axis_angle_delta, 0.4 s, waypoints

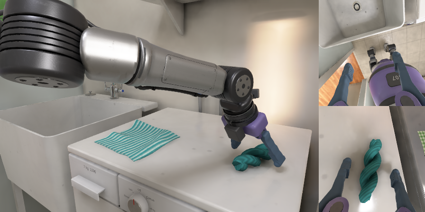R 641 -695 33, 51 -19 -84, -35 -94 0, 100. L 375 93 252, 0 0 -100, 0 -100 0, 100. Camera 107 -800 273, 78 58 -24, 59 -81 -2

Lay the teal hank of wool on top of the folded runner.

right position: 0.2 0.0 -0.7; rotation: -0.44 -0.89 -0.14 0.1; gripper: 6.0
left position: 0.0 0.0 0.0
